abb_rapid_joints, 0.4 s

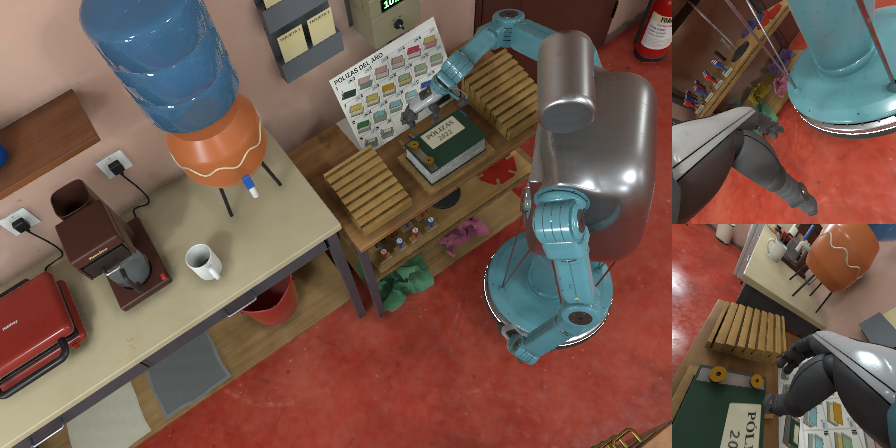R joints 75 47 -61 125 53 -83 48, 492 -145 939, 0 0 -100, 93 37 0, 44, tips 15 17 124, 24 76 125, 7 76 125. L joints -17 14 8 52 83 -39 -128, 104 322 407, -8 12 -99, -57 81 14, 96, tips 15 12 123, 21 -106 124, 4 -106 125. Torso joints 241. Base. Camera 210 914 2327, 28 -41 -87, -94 -28 -17
T_ROB_R: MoveAbsJ [75.3,47.1,-61.2,125.4,53.5,-83.1,48.2], vmax, fine, tool0;
T_ROB_R: g_MoveTo 44.1;
T_ROB_R: Set_thumb [15.3,17.2,124.2];
T_ROB_R: Set_index [24.2,76.1,124.9];
T_ROB_R: Set_middle [6.8,76.5,125.2];
T_ROB_L: MoveAbsJ [-16.7,14.1,8.0,52.2,83.2,-39.2,-127.5], vmax, fine, tool0;
T_ROB_L: g_MoveTo 96.0;
T_ROB_L: Set_thumb [15.2,12.0,123.1];
T_ROB_L: Set_index [21.2,-105.6,124.2];
T_ROB_L: Set_middle [4.1,-106.2,125.3];
Set_torso [241.0];
Set_base [0.0,0.0,0.0];

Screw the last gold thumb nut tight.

T_ROB_R: MoveAbsJ [77.3,50.3,-58.0,122.7,58.1,-83.1,44.6], vmax, fine, tool0;
T_ROB_R: Set_thumb [15.4,16.9,124.2];
T_ROB_R: Set_index [24.2,75.9,124.8];
T_ROB_L: Set_thumb [15.1,11.9,123.1];
Set_base [0.2,0.0,0.0];
